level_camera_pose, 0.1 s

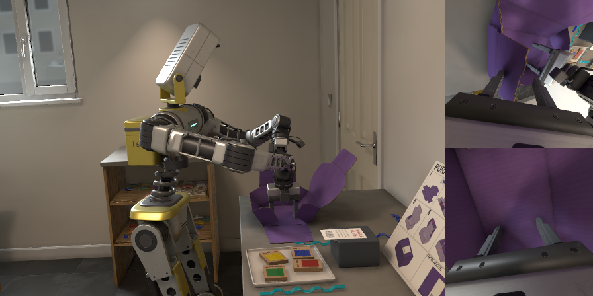R 189 549 1626, 0 98 21, 100 0 -1, 70. L 190 424 1760, -14 85 -52, 0 -52 -85, 60. Base. Camera 565, -1 18 98, 100 6 0
R547637656500598521600500499070 L548606690486585448500448415060 B500500500

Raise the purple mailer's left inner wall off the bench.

R547641656500598521600500499070 L548609683486588455500455411060
